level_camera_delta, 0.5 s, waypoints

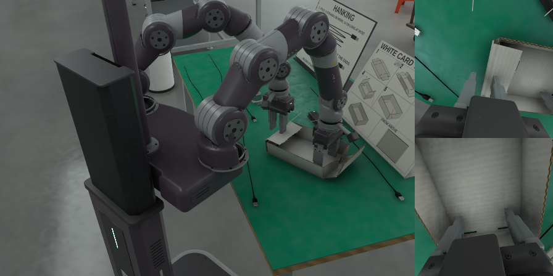R 321 822 1041, -1 100 0, 69 1 72, 80. L 187 774 1171, 1 100 -1, 71 -2 -70, 31. Base. Camera 838, -4 56 82, 100 7 0

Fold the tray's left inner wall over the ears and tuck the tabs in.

R499513501500500500500 L505506495474501475495 B500500500
